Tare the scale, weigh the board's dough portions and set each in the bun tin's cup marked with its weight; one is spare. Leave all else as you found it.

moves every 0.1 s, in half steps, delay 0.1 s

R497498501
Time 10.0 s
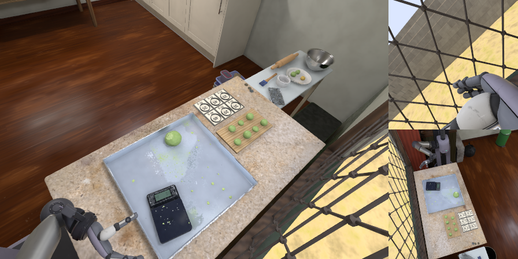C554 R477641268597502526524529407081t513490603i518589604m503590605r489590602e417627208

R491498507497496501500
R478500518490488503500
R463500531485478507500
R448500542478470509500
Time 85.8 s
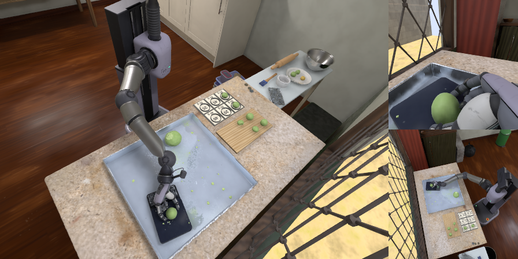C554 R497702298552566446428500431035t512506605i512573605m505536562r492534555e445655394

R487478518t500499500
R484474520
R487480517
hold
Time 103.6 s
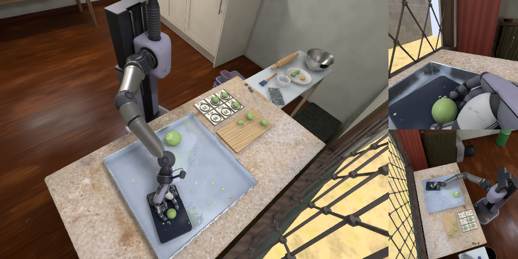C554 R497704298552566446428500430027t512512605i512566606m505537562r492534556e444657394

R502500501t500503500i500495500
Rt500504500
R501494503t500503499i500496499
R499470502t500504499i500496499m500500499r500500499
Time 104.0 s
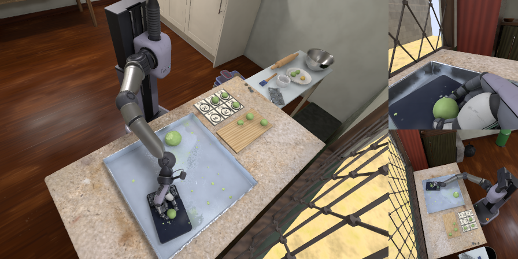C554 R497704297552566446428500430019t512517605i512560606m506537562r492534556e445657394

R499444502i501496499r500500498
R499428502m500500498
R499428502
R501450503r500500499
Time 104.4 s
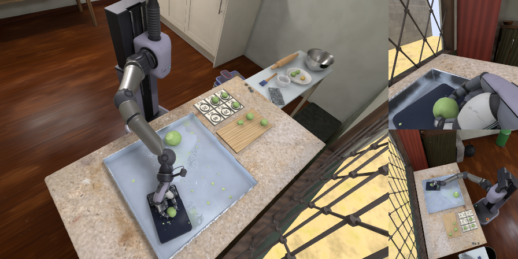C554 R497696297552566446428500430016t512519604i513558605m506537560r492534554e444655394

R499472502
hold
hold
hold
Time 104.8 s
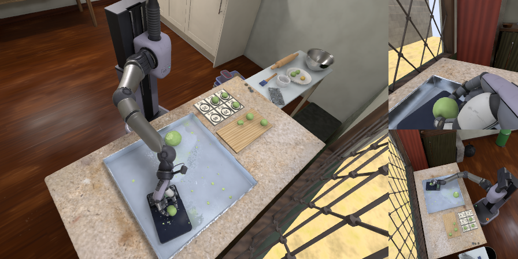C554 R497692297552566446428500430016t512519604i513558605m506537560r492534553e443653395

hold
hold
R512496526500496500500
R523494553500490500500
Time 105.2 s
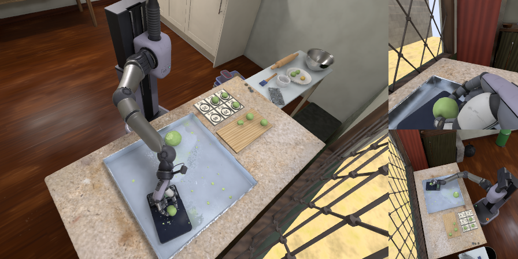C554 R497692297552566446428500430016t512519604i513558605m506537560r492534553e443653395

R537494584500482500500
R547492607500476500500
R555494621499474502500
R557494628501472503500e448516506
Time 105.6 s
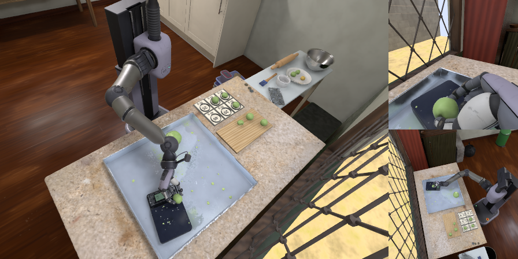C554 R503691310557566451435500424016t512519604i513558605m506537560r492534553e435652395

R558494631501472503500
R558494631501470503500
R558496629499470502500
R560496629501470503500
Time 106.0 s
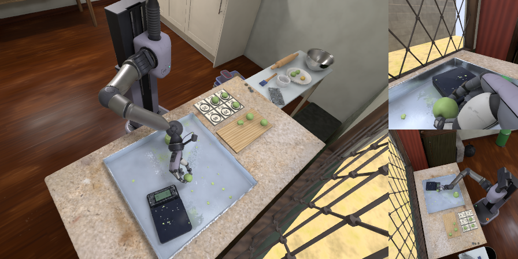C554 R512691331563567461448499415016t512519604i513558605m506537560r492534553e428654396

R558498629501472503500
R558498629501472503500
R558498629501472503500
R558500629501472503500
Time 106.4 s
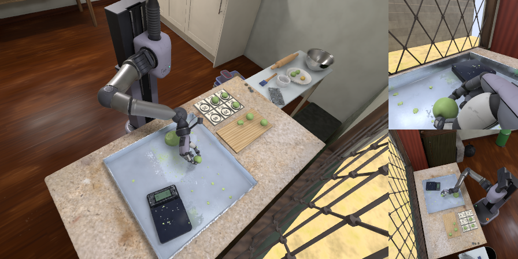C554 R522690352567568471462498408016t512519604i513558605m506537560r492534553e427654397

R558500631501470503500
R558500631501470503500
R558498629501470503500
R558498629501472503500i500498500
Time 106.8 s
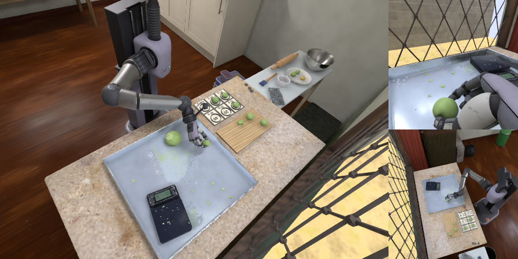C554 R532690373570569482477498403016t512519604i513558605m506537560r492534553e432651396

R558500629501472503500
R558500629501472503500e568476502
R558500629502472501500e573476506
R558500629502472501500
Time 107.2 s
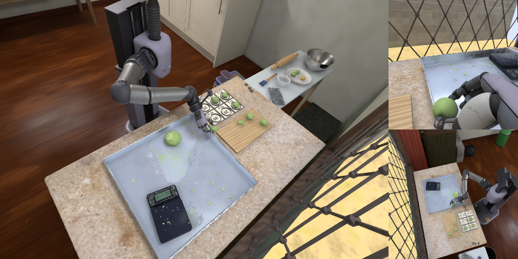C554 R541690394571570493492498400016t512519604i513558605m506537560r492534553e442646396

R558502629501470503500
R558508629501470503500
R559516627501472503500
R557524626501472503500
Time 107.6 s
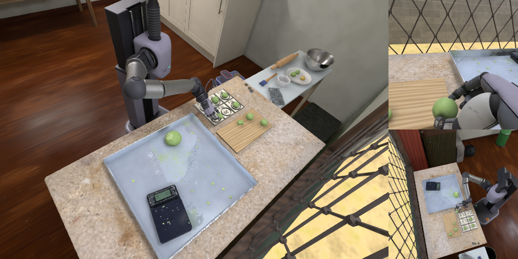C554 R551691415570571505508499400016t512519604i513558605m506537560r492534553e455641398

R558532624501472503500e598502530
R557544615501474503500
R555562593500480500500
R549574563500488500500
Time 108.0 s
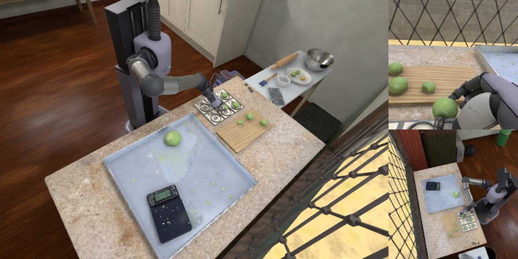C554 R560697434568572516523500403016t512519604i513558605m506537560r492534553e471640403

R533572536
R517558517
R506538507t501499500i500501500
R501520503t501495500i500506500m500500501r500500501
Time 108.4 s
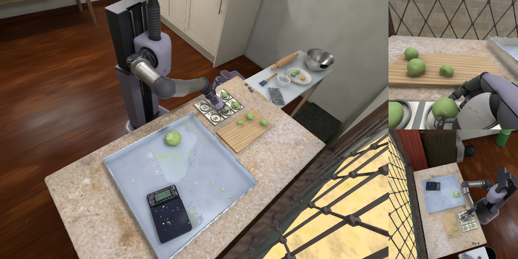C554 R566708440567572518526500404016t512519604i513558605m506537560r492534553e482645407

Rt500492500i499510500m500500502r500500502
Rt500493500i500509500m500500502
Ri500505500
R499500502t500497500r500500501
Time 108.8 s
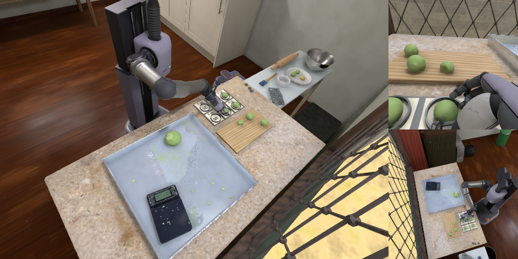C554 R566710440567572518526500404028t513511604i513568605m506537562r492534555e483647407

Rt500499500
hold
R499486502t500494500i500507500
R496464500
R497432497500498500500i500505500
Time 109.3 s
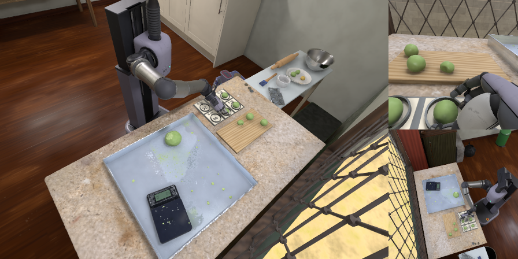C554 R566709440567572518526500404035t513507605i513572605m506537562r492534556e483647407

R504406491501496498500
R525406473501488498500e457464488
R558432453501480496500t500499500e467488485
R584462435502474494500
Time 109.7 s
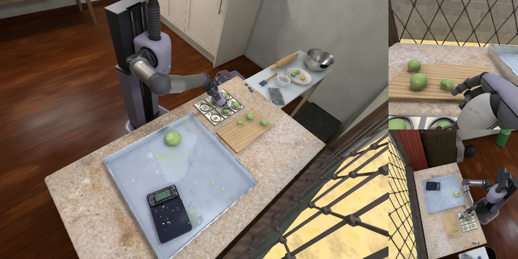C554 R567696438567571521530500405039t512504604i513575605m506537562r492534556e478640406

R600484427503470493500
R594492431503470493500
R579496444502476494500
R553498462500482494500
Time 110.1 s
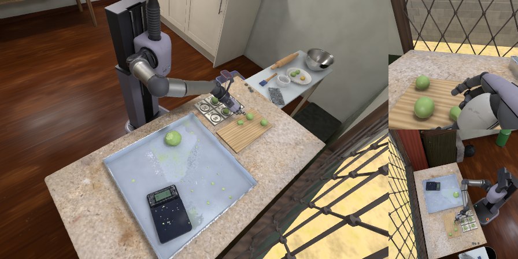C554 R582693427565569533545501411040t513503604i513575605m506537562r492534556e477642405

R531498480
hold
hold
hold
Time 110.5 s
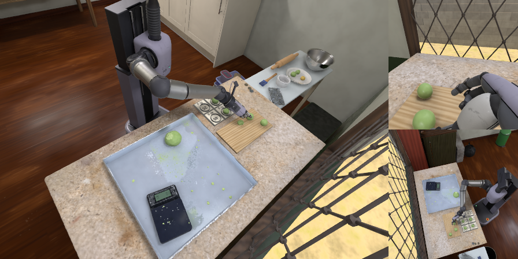C554 R588693423564567537550500413040t513503604i513575605m506537562r492534556e479643406

hold
R514518509
R527538519
R543562527499500502500
R552572532
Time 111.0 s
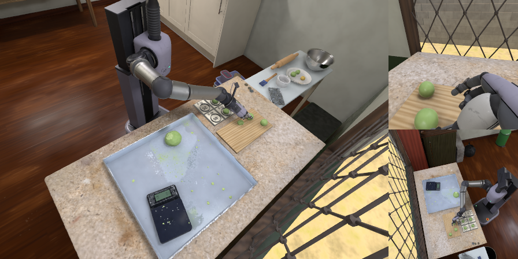C554 R590696425564567537550500413040t513503604i513575605m506537562r492534556e481645407

R548566531
R538552525t500504500i500496500
R522532517t500512500i500489500
R511516511i500489500
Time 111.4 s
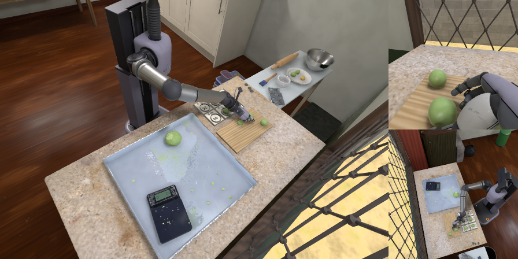C554 R598707429564568537550500413037t512505604i513573605m506537562r492534556e490652411

R504506506t500510500i500494500
Rt500501500i500498500r500500499
Ri500496500
Rt500499500i500499500
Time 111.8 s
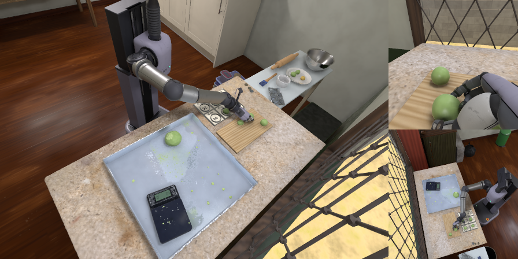C554 R599708429564568537550500413024t513514605i513565606m506537562r492534555e492653413

Rt500503500i500496500
R499494502m500500499r500500499
R499472502i500496499m500500498r500500498e496488499
R499446502t500504499i500496499e489476496
R499428502m500500498e490466498
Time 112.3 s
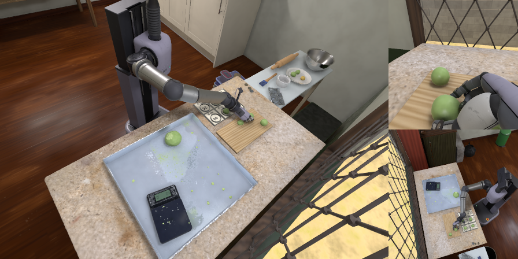C554 R599708429564568537550500413023t513514605i513562606m506537561r492534554e492653413

R499430504e489462500
R499450504
R499472504
R499488502
